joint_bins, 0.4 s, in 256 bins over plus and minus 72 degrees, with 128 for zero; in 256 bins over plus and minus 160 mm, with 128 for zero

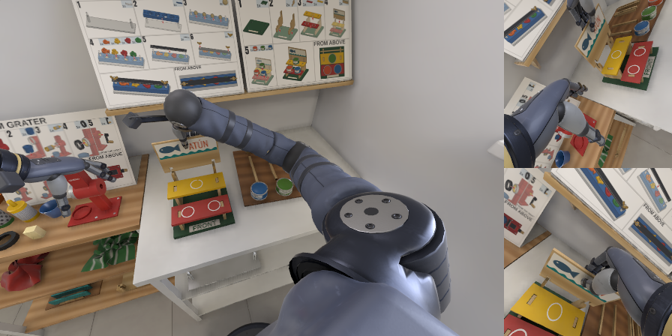R joints 57 39 -40 113 26 -105 62, 591 -250 239, 18 -3 -98, 89 -41 17, 2, tips 15 39 124, 21 56 126, 4 56 125, -12 57 122, -28 67 109. L joints 80 23 -68 78 88 -70 -18, 608 17 213, 0 0 -100, -37 93 0, 96, tips 15 12 123, 21 -106 124, 4 -106 125, -13 -107 122, -28 -104 102. Torso joints 737. Base. Head -45 44. Camera 108 -58 593, 51 -51 -70, -71 -71 0

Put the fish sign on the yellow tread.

126 128 128 128 128 130 129 0 128 128 128 128 128 128 128 128 128 128 128 128 128 128 128 128 128 128 128 128 128 128 255 128 128 128 128 128 128 128 128 128 128 128 128 128 128 128 128 128 128 128 128 128
